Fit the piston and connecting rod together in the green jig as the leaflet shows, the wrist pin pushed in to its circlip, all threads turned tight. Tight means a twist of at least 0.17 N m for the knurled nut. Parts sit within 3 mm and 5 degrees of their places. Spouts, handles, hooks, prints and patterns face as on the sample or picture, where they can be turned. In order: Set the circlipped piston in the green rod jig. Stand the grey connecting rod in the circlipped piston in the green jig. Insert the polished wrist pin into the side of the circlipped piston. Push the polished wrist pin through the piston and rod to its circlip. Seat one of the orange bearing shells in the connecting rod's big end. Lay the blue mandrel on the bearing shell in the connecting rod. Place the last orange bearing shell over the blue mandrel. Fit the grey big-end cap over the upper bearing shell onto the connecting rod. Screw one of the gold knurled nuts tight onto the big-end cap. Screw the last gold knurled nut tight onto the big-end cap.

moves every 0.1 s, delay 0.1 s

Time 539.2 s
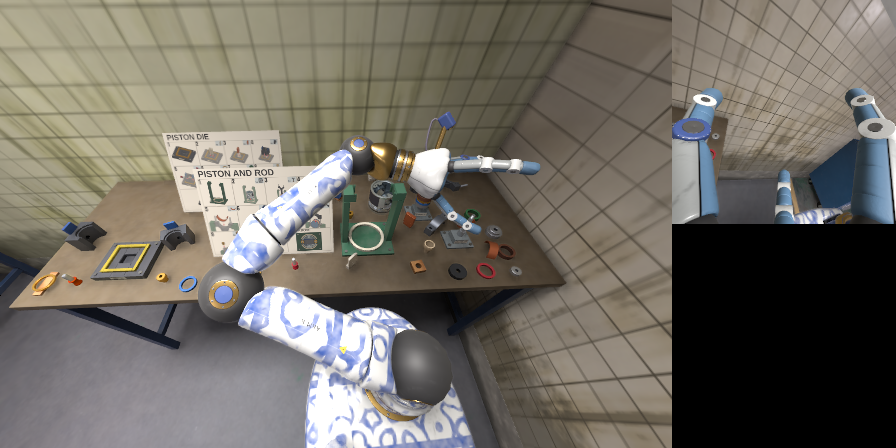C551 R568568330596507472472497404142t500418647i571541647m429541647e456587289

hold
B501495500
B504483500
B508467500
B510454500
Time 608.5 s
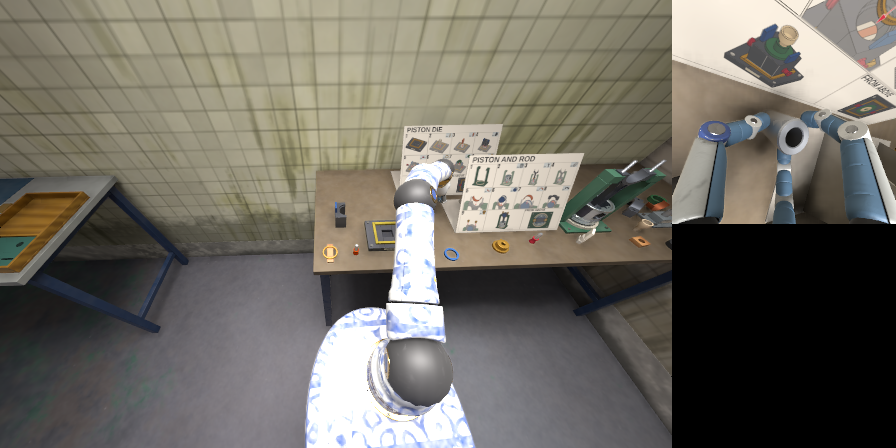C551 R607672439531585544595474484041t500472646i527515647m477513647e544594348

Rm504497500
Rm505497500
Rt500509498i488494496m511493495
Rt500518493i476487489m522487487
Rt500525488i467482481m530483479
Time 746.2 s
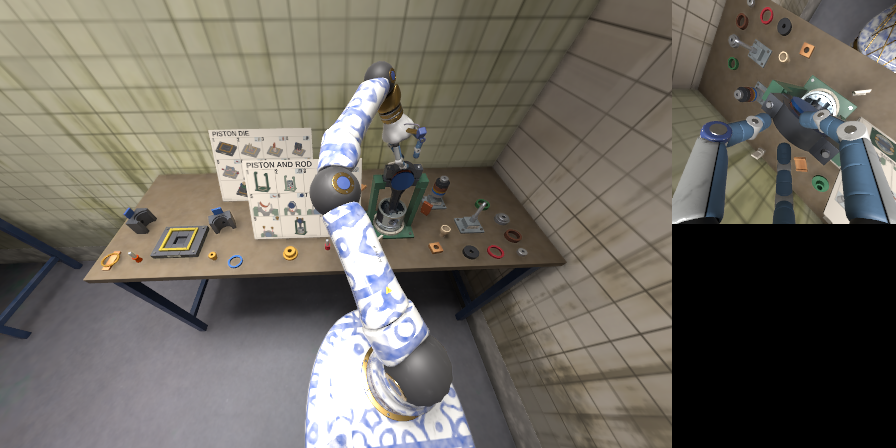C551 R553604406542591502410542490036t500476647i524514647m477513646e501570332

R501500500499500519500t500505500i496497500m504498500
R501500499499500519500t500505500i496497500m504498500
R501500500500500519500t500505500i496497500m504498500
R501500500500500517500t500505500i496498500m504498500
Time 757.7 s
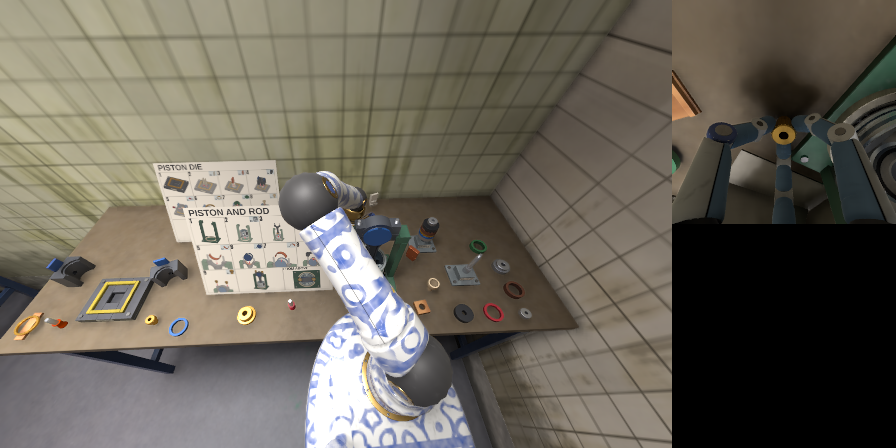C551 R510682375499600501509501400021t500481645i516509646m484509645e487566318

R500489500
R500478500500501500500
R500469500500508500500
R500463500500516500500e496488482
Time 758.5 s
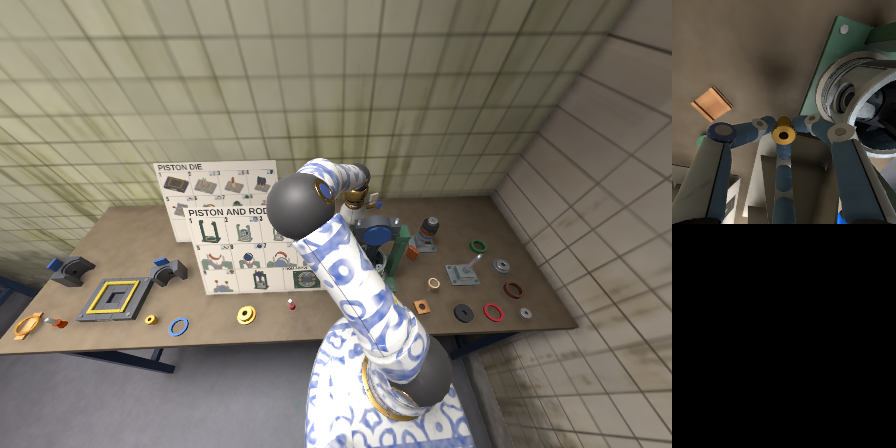C551 R510656375499600501471501404021t500481645i516509646m484509645e485557306

R500459500499525500500
R500459501500525500500
R500459501500525499500
R499459500499524500500
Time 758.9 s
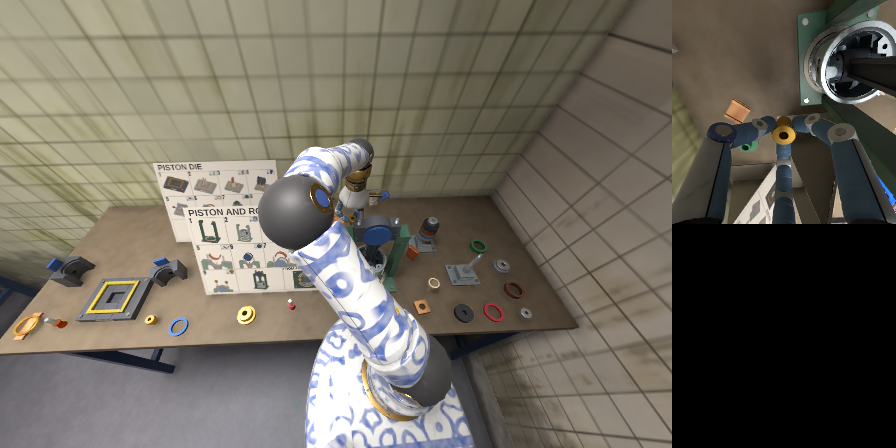C551 R510638375499600501439501421021t500481645i516509646m484509645e485554301

R500459500499524500500
R501460500499525500500
R502462498499525500500
R504464496500525500500
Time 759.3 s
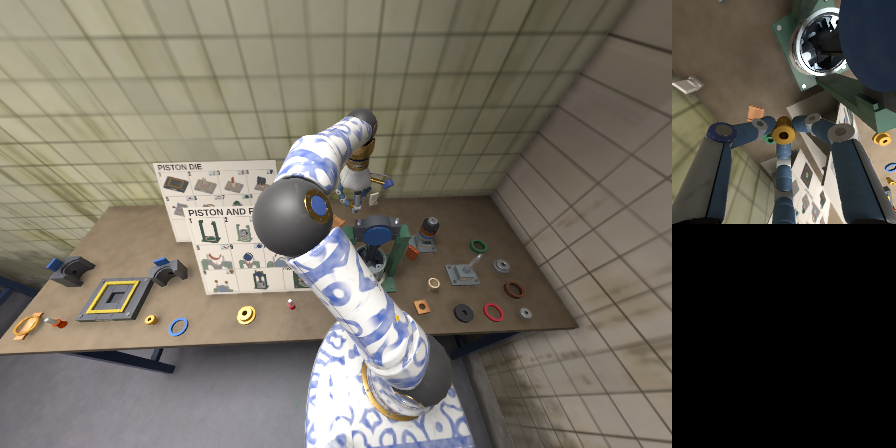C551 R510621375499600501415500448021t500481645i516509646m484509645e485552298

R507467493500525500500i486491492
R510470490499525500500
R513474487499524500500
R517477484499524500500
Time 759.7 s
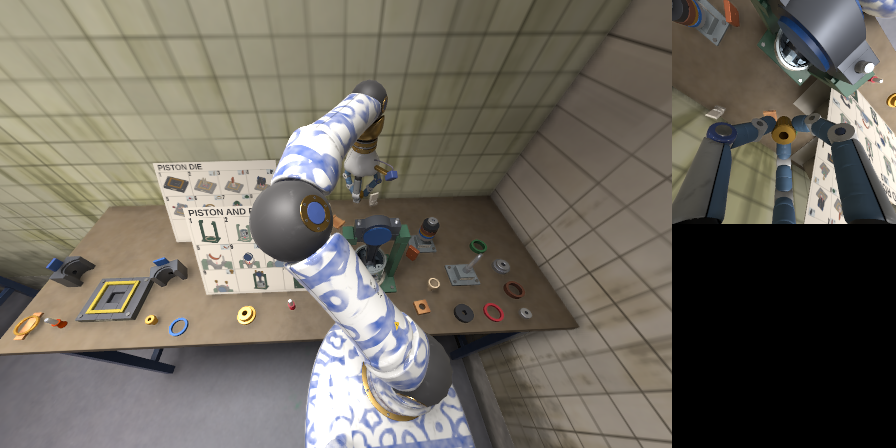C551 R515608371500600500402500482021t500481645i516509646m484509645e485551295

R520480480500525500500
R523483477500525500500
R525486474499525500500
R527488473499524500500
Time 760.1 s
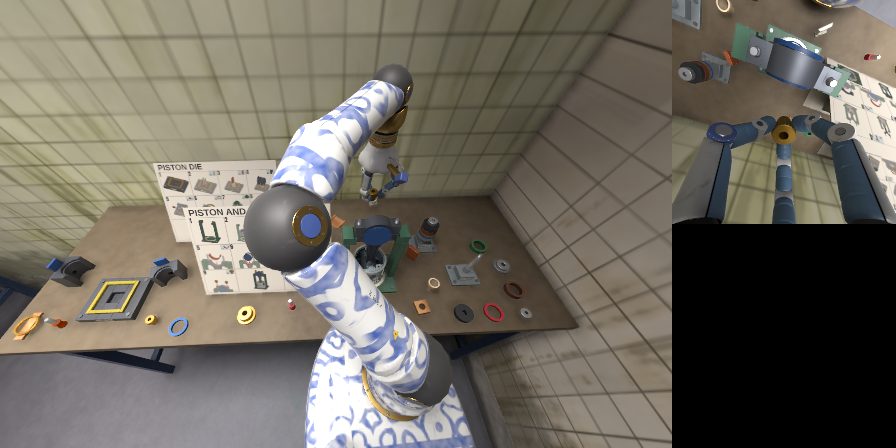C551 R524601362499600501402499519021t500481645i516509646m484509645e485550291

R527489473499524500500
R526491473499524499500
R521498478499522499500
R515505486499518499500
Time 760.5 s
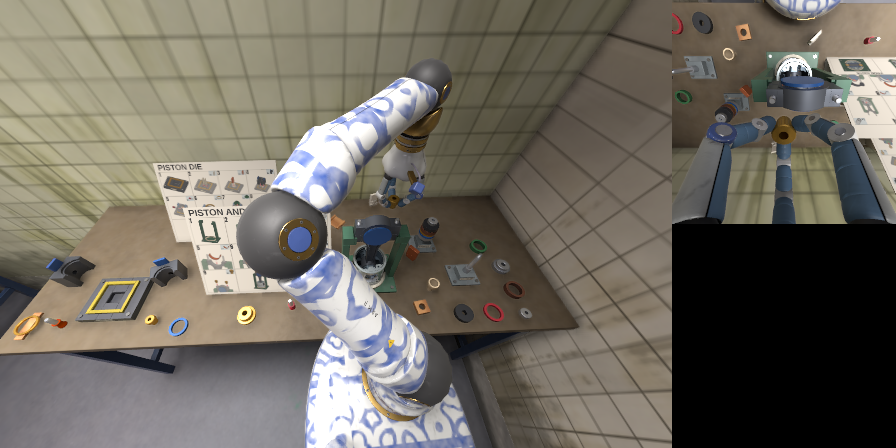C551 R535597351500600501414499552021t500481645i516509646m484509645e483551290

R509511493499511500500
R504513497
R501509498
hold
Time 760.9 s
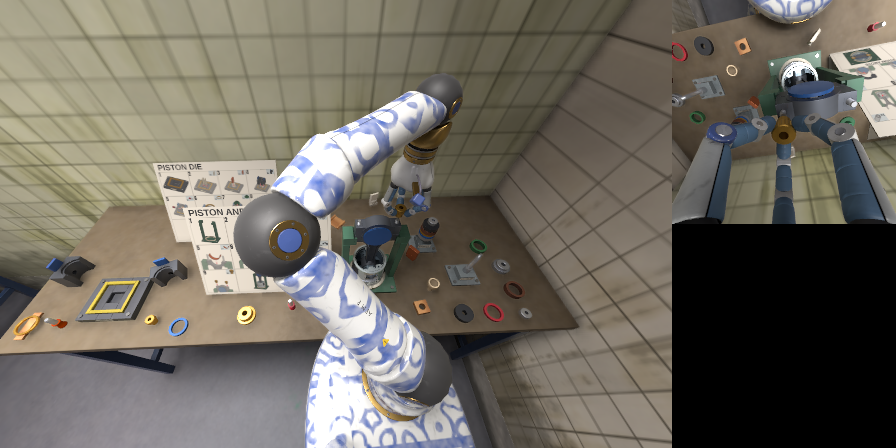C551 R537602349499600500420500560021t500481645i516509646m484509645e481552292

R500500500
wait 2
R500501500
R500503500500500499500
R501505501
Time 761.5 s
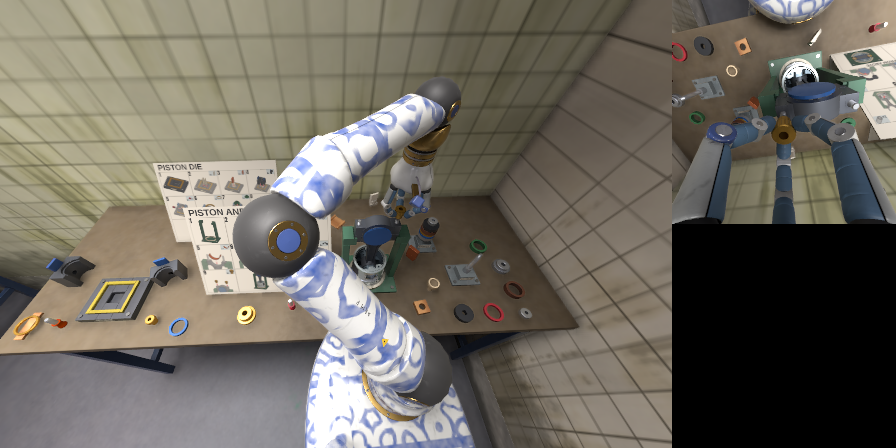C551 R537603349500600500420500560021t500481645i516509646m484509645e481553292

R500505501
R501505501499500499500
R500505500
R500505500
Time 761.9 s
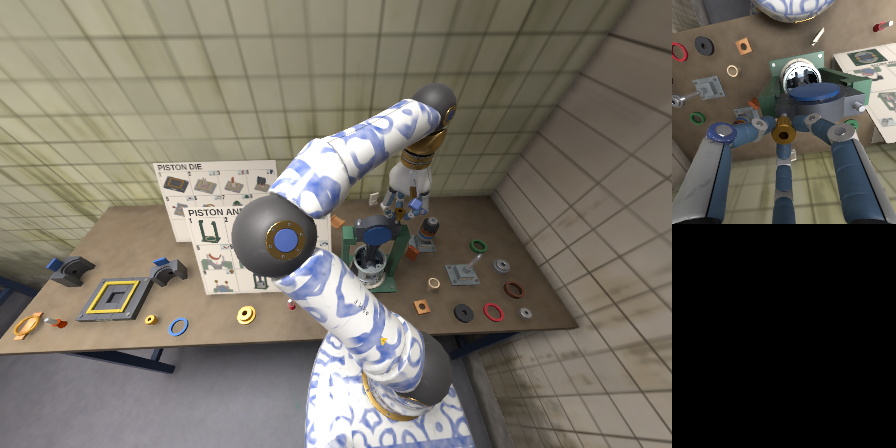C551 R537605349501600499420502560021t500481645i516509646m484509645e480554292

R500505500
R501505500
R500505500
R500505500i486491492m512492493
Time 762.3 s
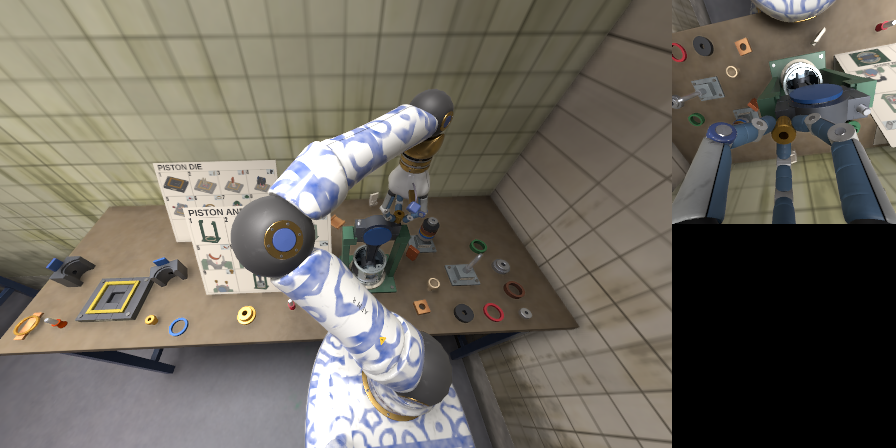C551 R537607349501600499420502560021t500481645i517509646m484509645e479554293

R500500500
hold
hold
hold
hold
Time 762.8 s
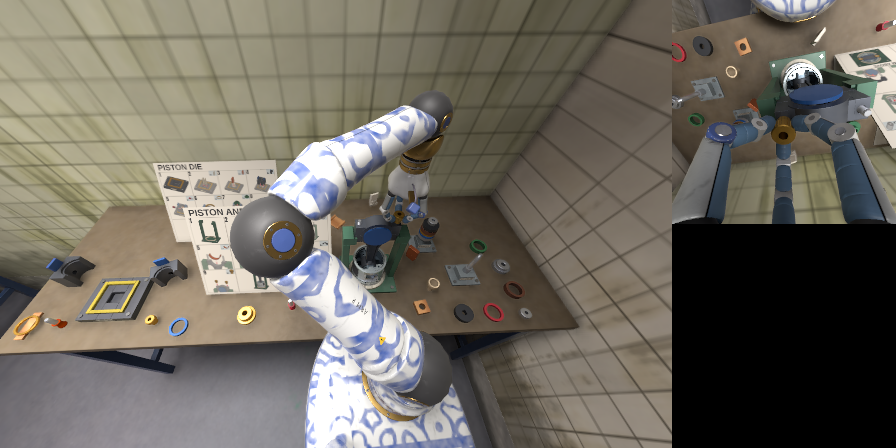C551 R537607349501600499420502560021t500481645i517509646m484508645e479554293

hold
R500500500501521500500
R500500500501542500500t500514493i483490490m515491492
R500500501501550499500
R500500500501550499500t500515493m516490491e490523520
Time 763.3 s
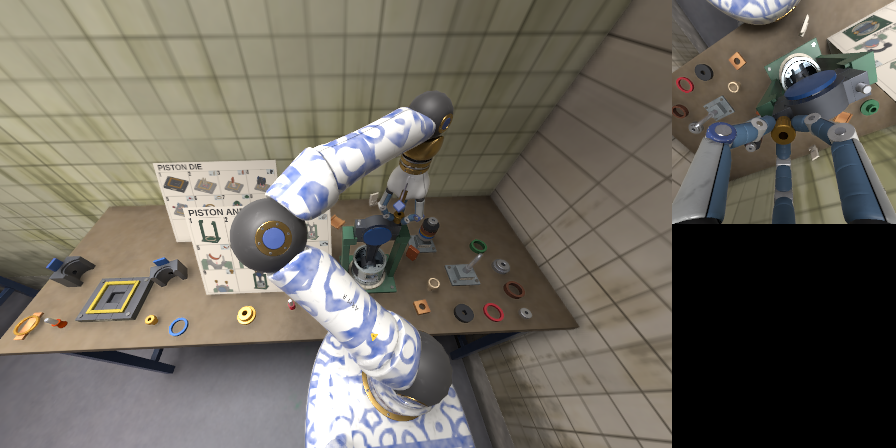C551 R537607349501600499456501590021t500481645i516509646m484508645e475562299

R500500500501550500500e495513511
R500500500501551500500i483489490e499504504
R500500500501551500500e498508508
R499500500501547499500
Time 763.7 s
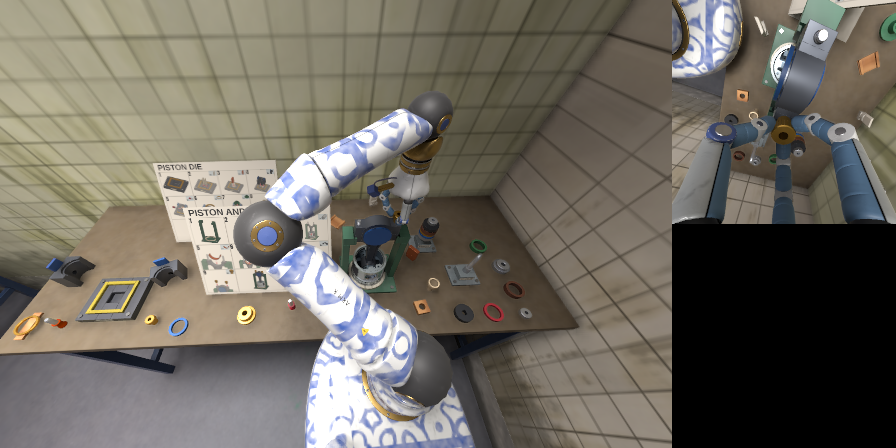C551 R537607349501600500529500596021t500481645i516509646m484508645e473567303

R500500501500530499500
R500500501500511500500
hold
hold
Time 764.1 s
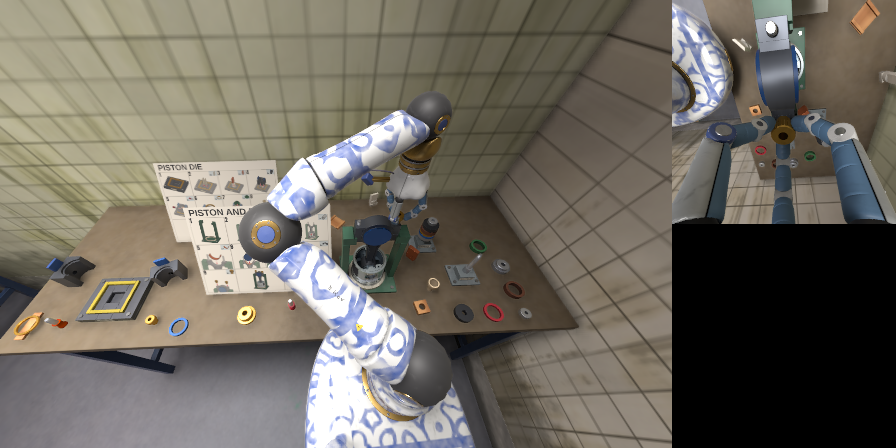C551 R537608349502600499553500585021t500481645i516509646m484508645e472571307

R500500500500503500500t500522488i474484482m526486483
R500500500500507500500t500528482i468481474m532482475
R500500501500508500500t500528482i467480473m532481474
R499499501500508500500
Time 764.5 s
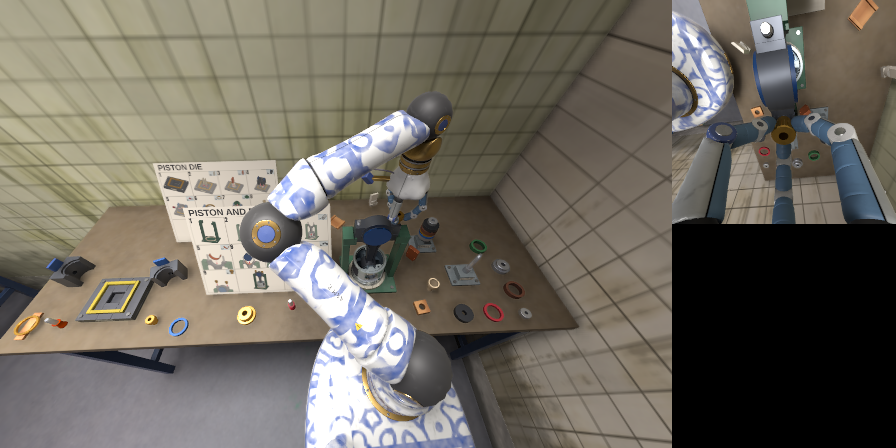C551 R538608349501600499560500580020t500482645i516509645m485508645e472572308

R499499501500508500500
R500499501500508500500
R500499501501508500500
R500499501501507500500
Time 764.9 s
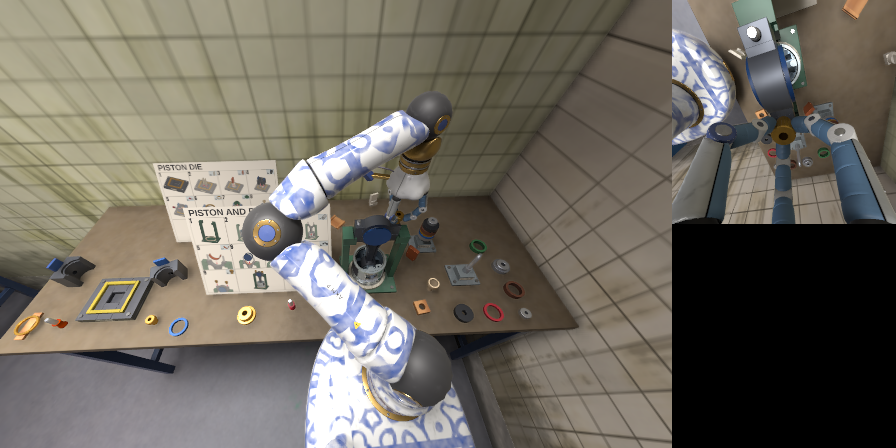C551 R537608349501600499569500572020t500482645i515509645m484508645e472574309

R500499501500504500500
hold
hold
R500500500
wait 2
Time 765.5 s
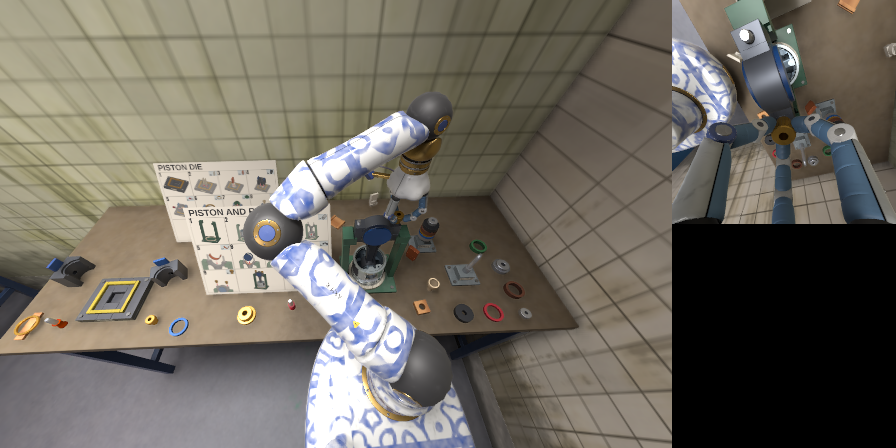C551 R537608349501600499572500570021t500481645i516509646m484508646e472575310

Rm533482474
Rt500518491i479486487m522488487
Rt500503499i496497499m504498499
Rt500499500i501500500m499500500
Rt500499500i501501500m499500500
Rt500499499i501501499m499501499
Rt500499499
Ri501500499m499500499
Rt500499500i501500500
R500500500500492500500t500495500i505503500m495503500
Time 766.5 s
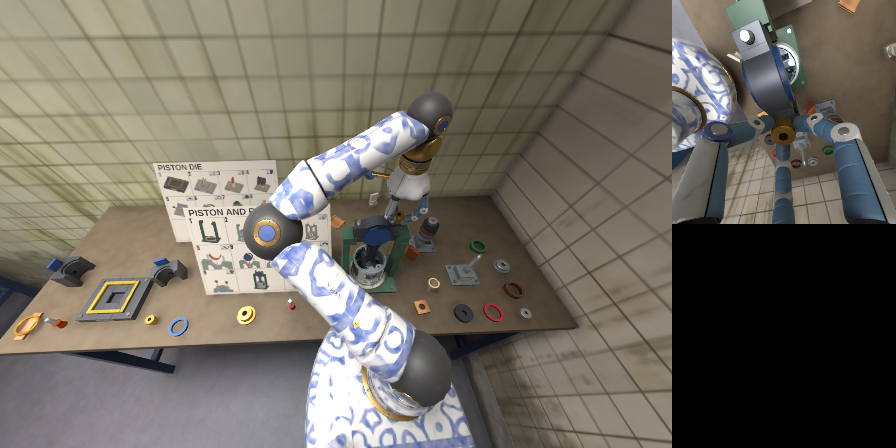C551 R537608349501600499572500570027t500478645i518511645m481509645e472574310

R500499500500471500500t500494501i506503501m495504501
R500499500499453500500t500499501i502501501m499502501
R500499500499445501500t500501501i500500501
R500500500499453501500t500502501m501500501
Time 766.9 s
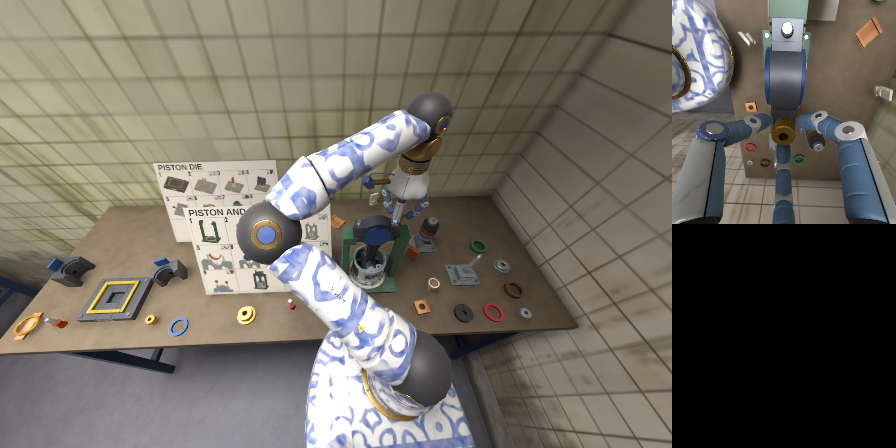C551 R537608349501600499521501598034t500475646i522513646m478512646e474566302

R501500500500474500500t500500501
hold
hold
R500500500500500500500t500504500i497498500m504498500
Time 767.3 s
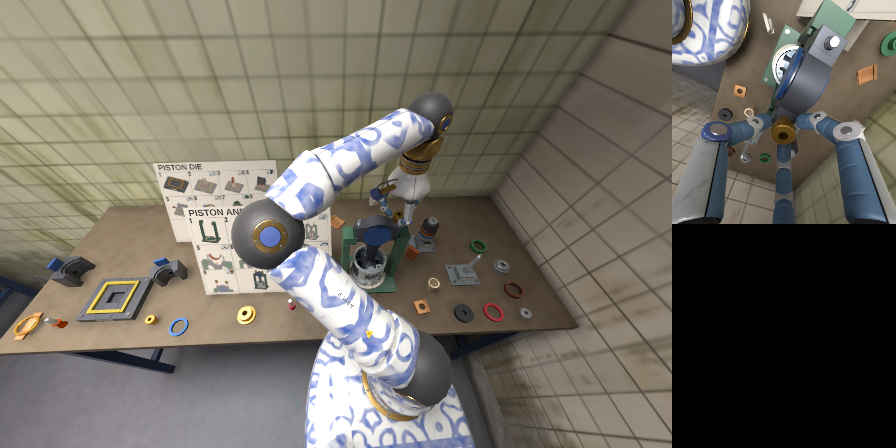C551 R537608349501600499498501600034t500475647i521512646m478512647e475562299

Rt500510500i492495500m509495500
Rt500502499i497498499m504498499
Rt500511495i486492493m514492492
Rt500521488i475485483m526485482
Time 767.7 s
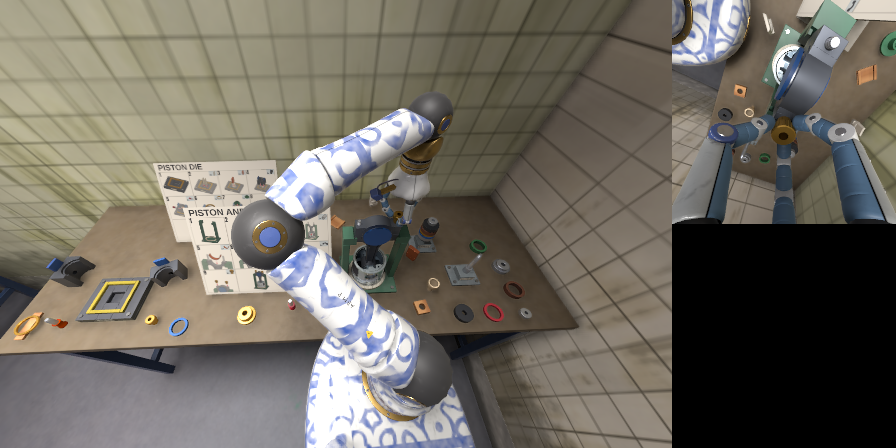C551 R537608349501600499498501600023t500480646i517510646m483509646e475562299

Rt500530482i466480472m534480472
Ri467481473m533481473
hold
Rm532482474
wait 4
R500498501
R500497501i468479474
hold
hold
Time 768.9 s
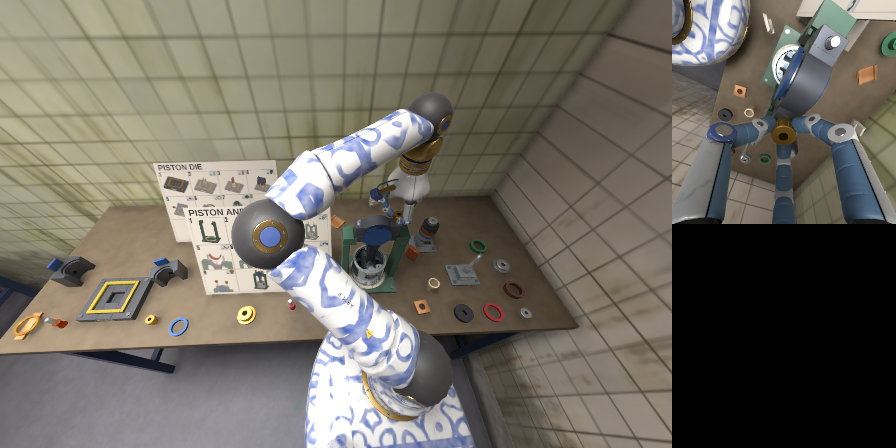C551 R537608349501600499498501600020t500481645i515509645m485508645e475562299

R500498500500504500500
R500498501500508500500
R500498501500509500500
R500498500501509500500
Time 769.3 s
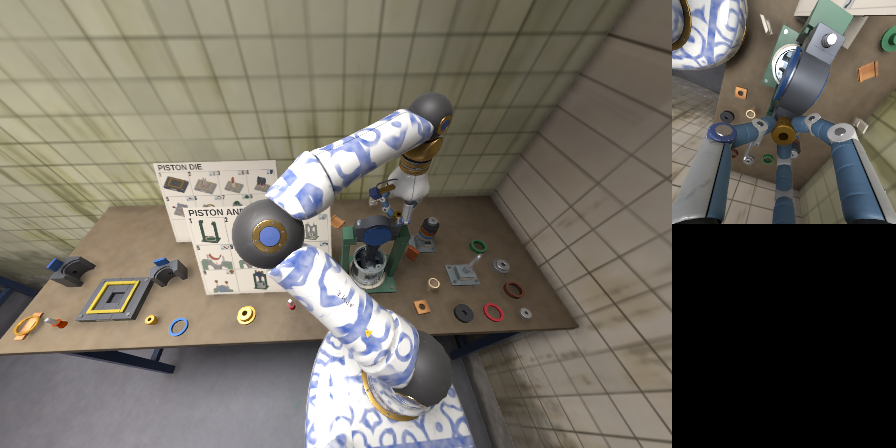C551 R537608349501600499506501600020t500481645i516508645m486509645e474564301

R500498500501510500500
R499497501500510500500
R499497501500510499500i468480473m531480475
R500498501500509499500
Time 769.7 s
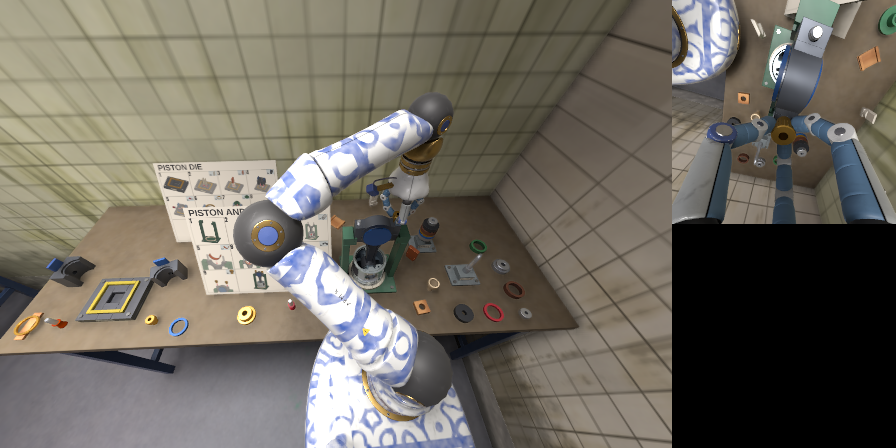C551 R537608349501600499519501598020t500481645i516508645m485509645e473566302

R500498501500509500500
R500498501500509500500
R499498500501510500500
R499497501501510500500
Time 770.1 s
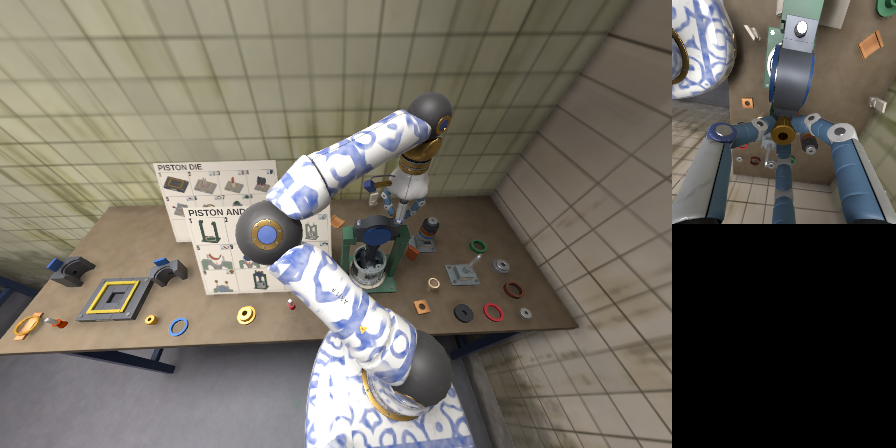C551 R537608349502600499533500595020t500481645i516508645m485508645e473568304

R500498501500510500500
R499498501500509500500
R499497501500509500500
R499498501501509500500
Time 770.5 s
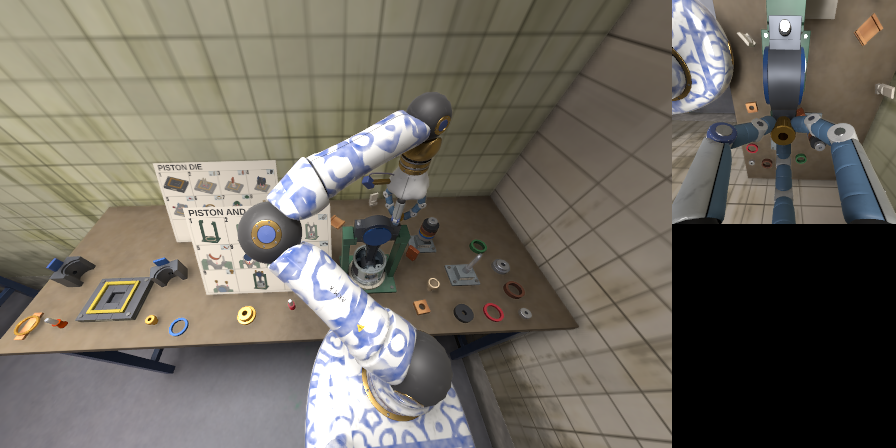C551 R537608349501600499546500589020t500481645i515509645m485508645e472570306

R499498501501510500500
R499497501500510500500
R499498501500509500500
R499498501500508500500
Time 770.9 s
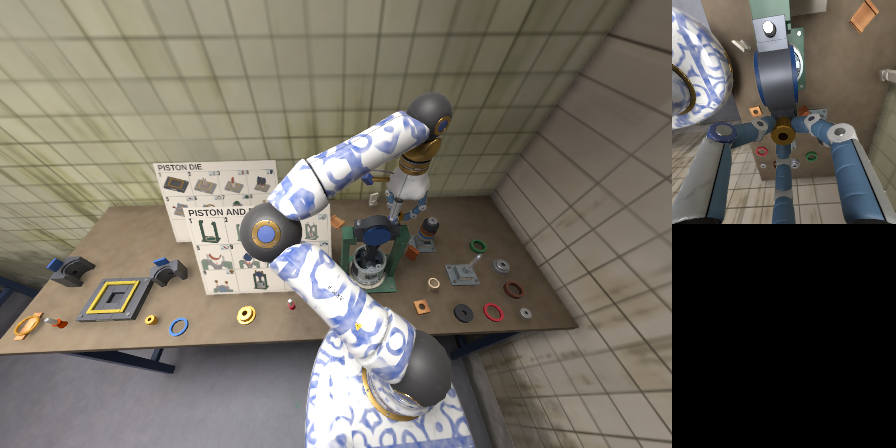C551 R537608349502600499558500582020t500481645i515509645m485508645e472573308

R499497501500506500500
hold
hold
R500500500
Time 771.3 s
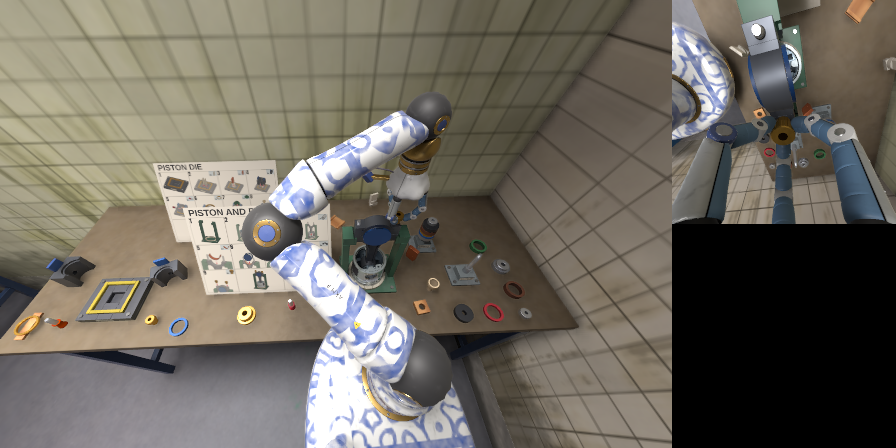C551 R537608349501600499563500578020t500481645i515509645m485508645e472574309

hold
Ri469479473m531481474
hold
R500500500
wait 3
Rt500527483i470480475m530482476
Rt500514494i484489491m516490491
Rt500499500i499500500m501500500
Ri501500500m499500500
Rt500499500i501501500m499500500
Rt500499499i501501499m499500499
Rt500498500i501501500m499501500
Ri501500500
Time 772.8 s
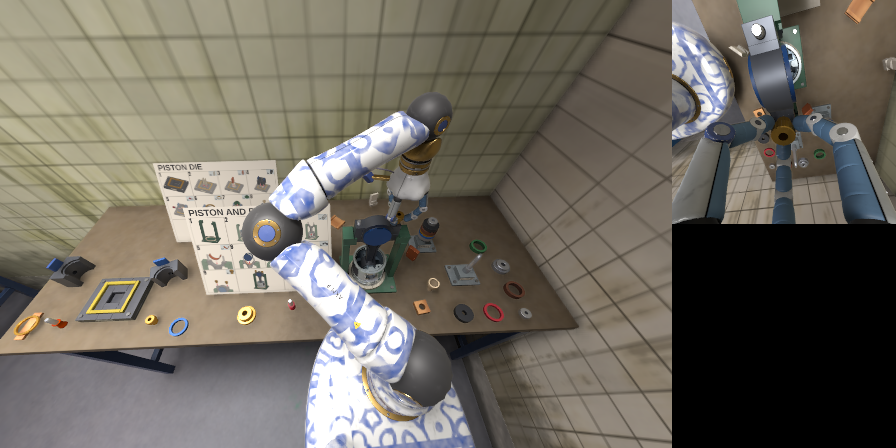C551 R538608349501600499563500578026t500478646i518511645m482510646e472573309

Rm500500499
R500499500500486500500t500495500i505503500m494503500
R500497501500464500500t500498500i503502500m497502500
R500497500499449501500i502501501
R500499500499445501500t500501501m500500501
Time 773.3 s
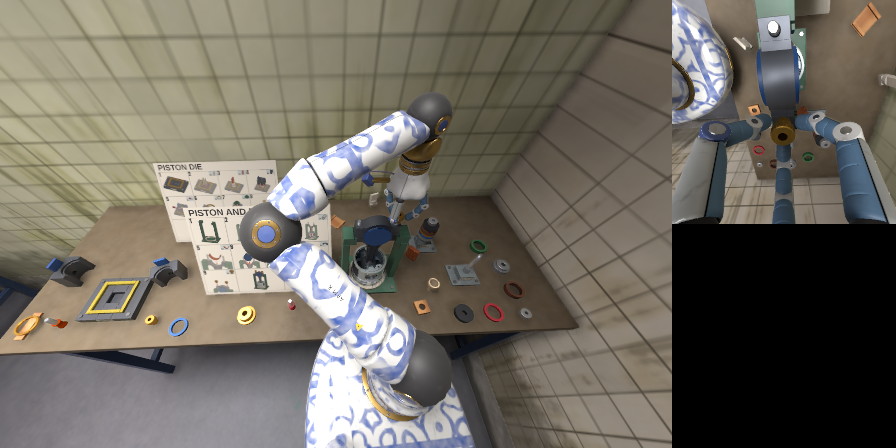C551 R538607349502600499534500594034t500475646i521512646m479512646e474567303

R500500500500458501500i500500501m500500501
R500499500500480500500
hold
Rt500501500m501500500
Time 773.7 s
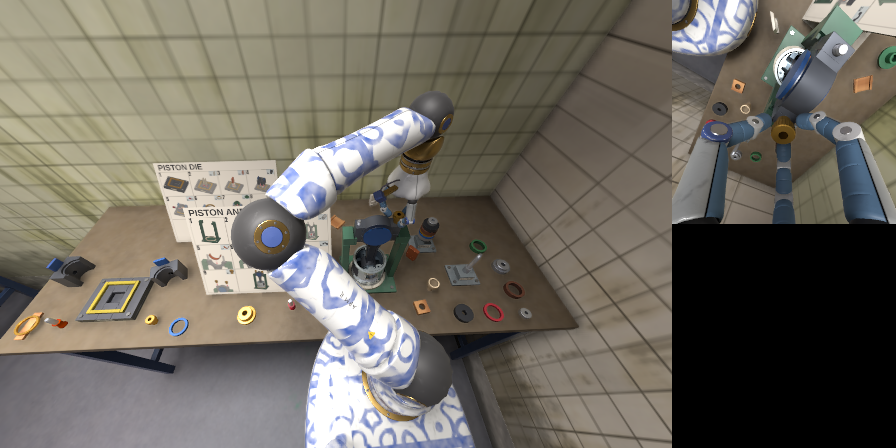C551 R537607349501600499486501599033t500475647i521512647m479512647e476561298

R500500500t500506500i495497500m505497500
Rt500511500i490494500m510494500
Rt500505498i493496497m506496497
Rt500513493i483490490m517491490
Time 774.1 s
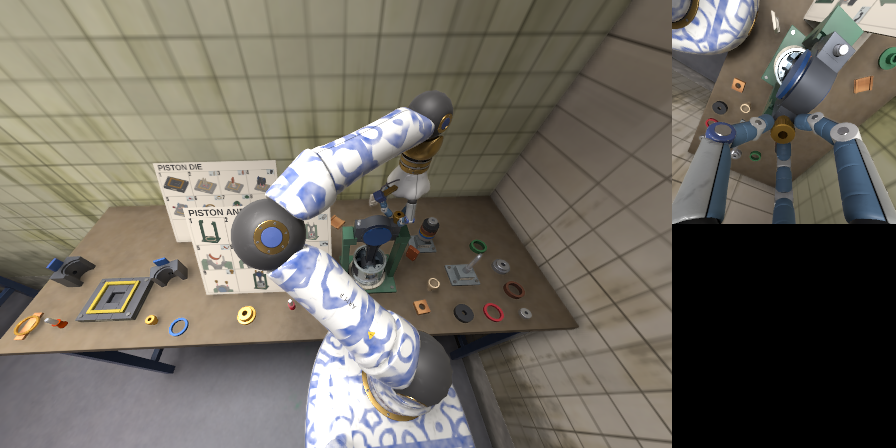C551 R537607349501600499486501599023t500480648i517510647m483510647e476561298

Rt500524485i472483478m528484478
Rt500529481i467481472m533481472
Ri468481473m532482474
Rt500528483
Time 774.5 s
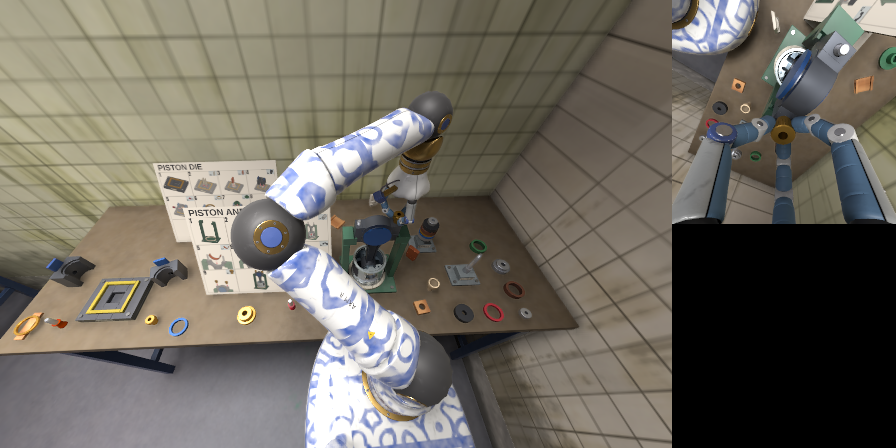C551 R537608349501600499486501599020t500481645i515510645m485509645e475561298

Rt500527483i469480474
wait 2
R500498500500502500500
R500498500500506500500
R500498501500509500500
R500498501501509500500
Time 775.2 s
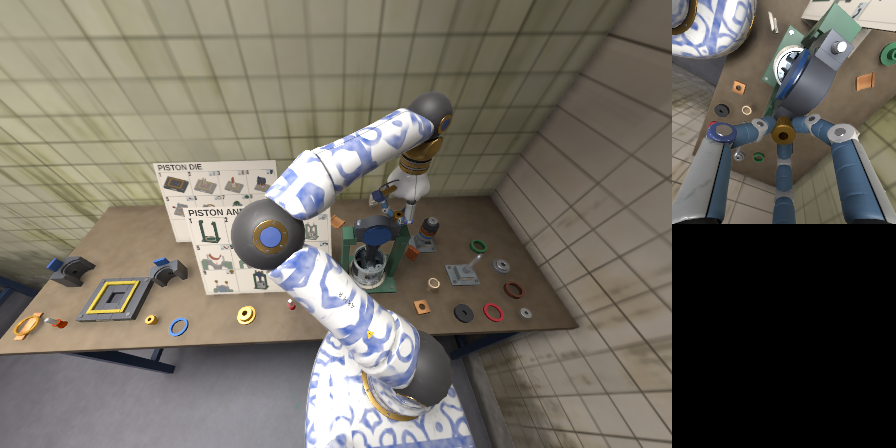C551 R537608349501600499494501600020t500481645i515509645m485509645e475562299

R500498500501509500500
R500498500500510500500
R500498501500510500500
R500498500500509499500
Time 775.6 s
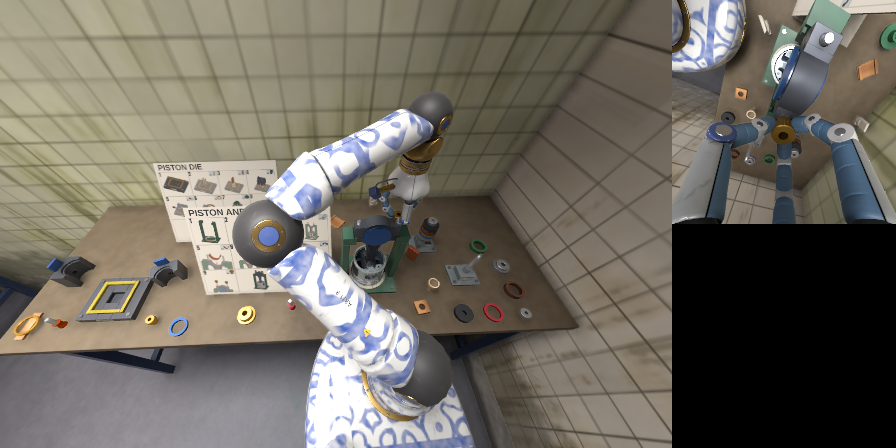C551 R537608349501600499508501600020t500481645i515509645m485509645e474564301

R500498500500509499500
R500498501500510500500m530481475
R500498500500510500500
R500498500500509500500
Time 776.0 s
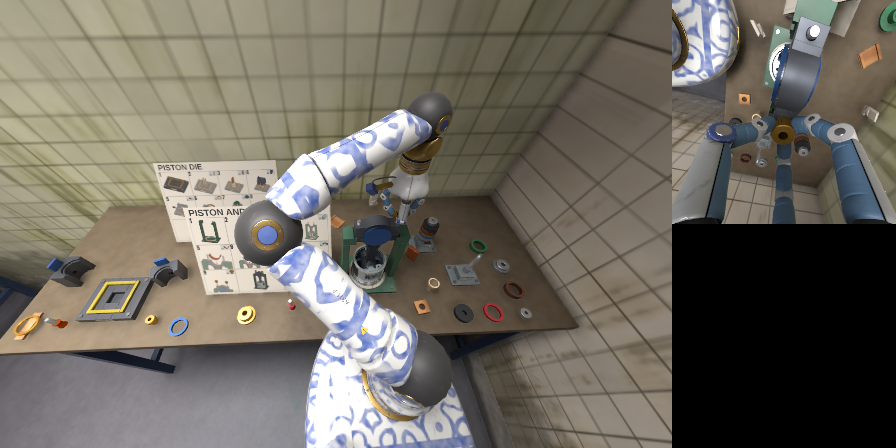C551 R537608349501600499522501598020t500481645i515509645m485509645e473567303

R500498501501509500500
R500498501501509500500
R499498500500510500500
R499498501500510500500
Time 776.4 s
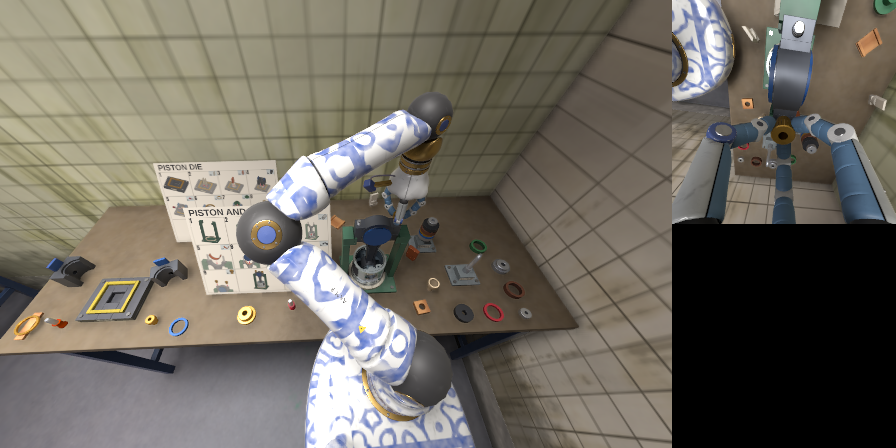C551 R537608349501600499535500594020t500481645i515509645m485508645e473569305

R500498501500509500500
R500498500500509499500
R499498501500510500500
R499498501501510500500
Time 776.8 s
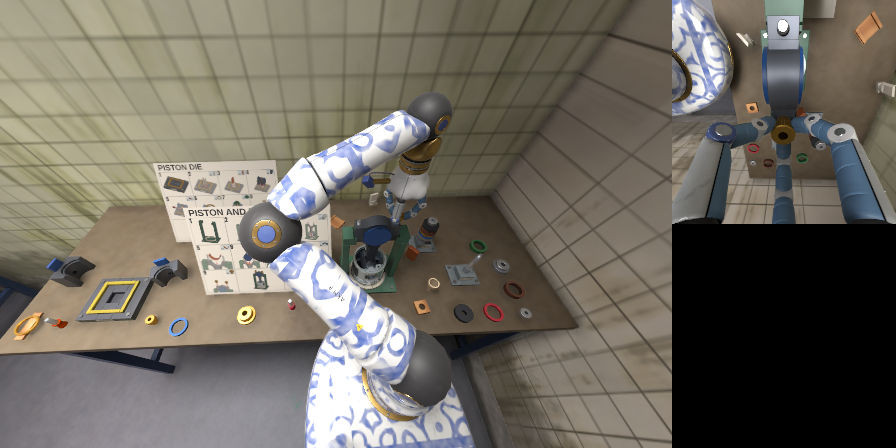C551 R537608349501600499548500588020t500481645i515509645m485508645e472571307

R500498501501507500500i470479474m531481475
hold
hold
R500500500
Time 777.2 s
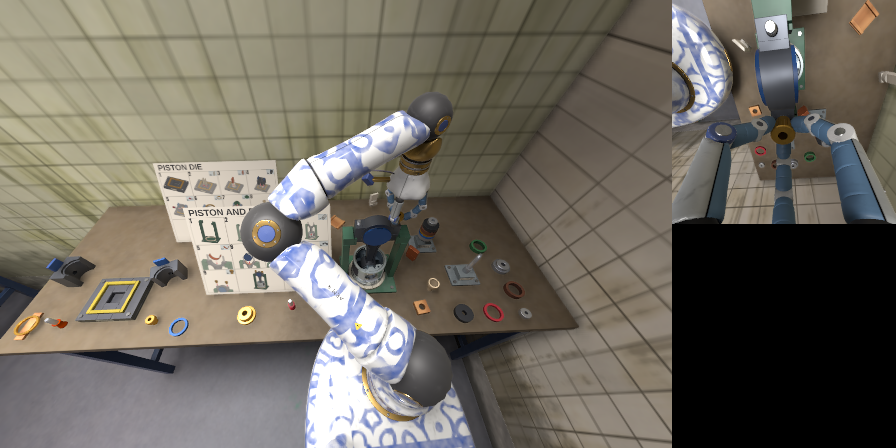C551 R538608349501600500553500585020t500481645i515509645m485508645e472572308

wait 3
Rt500523487i474483480m525484481
Rt500509496i489493494m510493494
Rt500499500i500500501m500500501
Rt500499500i501500500m499500500
Rt500499500i501501500m499501500
Rt500499499i501501499m499501499
hold
Ri501500499
R500500500500498500500t500498500i502501500m499501500
R500499500499480500500t500495501i506503501m495503501e505477480
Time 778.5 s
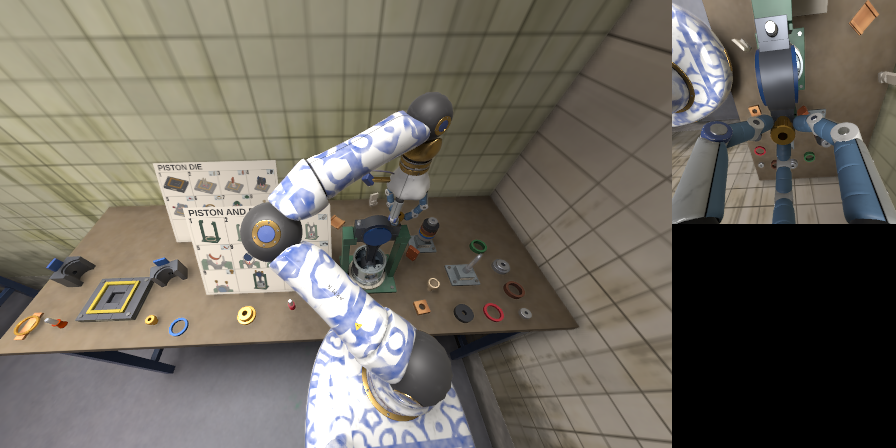C551 R538608349501600500553500585027t500478645i518510645m482510645e472572308

R500498500499458500500t500499501i502501501m498502501
R500498499499446501500t500500501i502501501m498501501
R500499501499447501500e514470474
R500500501500465500500
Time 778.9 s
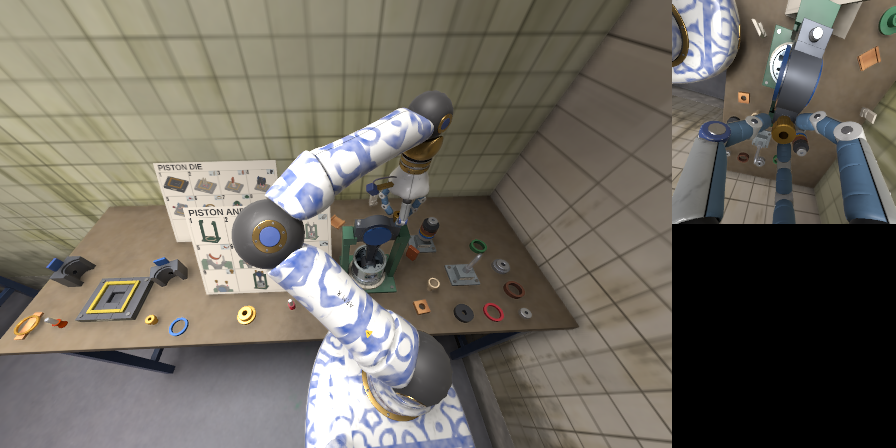C551 R537607349501600499495501600033t500476646i521512646m479512646e477558296

R500499500500486500500m499500500
Rt500499500
Rt500501500i499500500m501499500
Rt500507500i494497500m506497500
